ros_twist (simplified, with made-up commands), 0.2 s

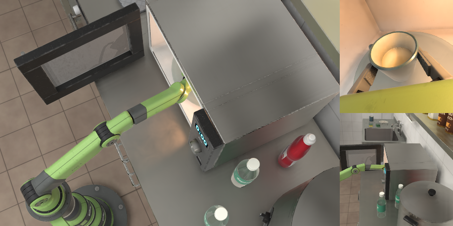R 773 -87 119, 91 9 -40, 9 -100 0, 89. Camera 176 -453 1374, 25 25 -93, 73 -69 1

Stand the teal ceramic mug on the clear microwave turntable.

twist: {linear: {x: 0.000, y: 0.000, z: 0.000}, angular: {x: 0.00, y: 0.00, z: 0.00}}
gripper: {position: 0.076}
